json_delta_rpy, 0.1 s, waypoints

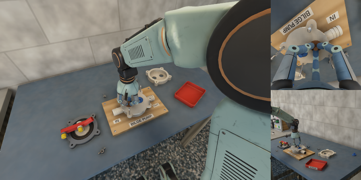R 393 61 76, 0 0 -100, 85 52 0, 10, tips 0 -13 145, 11 6 145, -11 6 145. Base. Camera 55 177 546, 62 -28 -73, -41 -91 0

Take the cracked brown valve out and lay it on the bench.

{"arm": {"position": {"x": -0.6, "y": 0.0, "z": 0.9}, "rotation": {"roll": 0.0, "pitch": -0.3, "yaw": 0.3}, "grip": 0.00, "thumb": {"thumb_x": 0.0, "thumb_y": 2.2, "thumb_z": -0.4}, "index": {"index_x": -4.9, "index_y": -1.9, "index_z": -2.7}, "middle": {"middle_x": 5.2, "middle_y": -2.1, "middle_z": -2.3}}, "base": {"forward": 0.8, "left": 0.2, "turn_left": 0.0}}
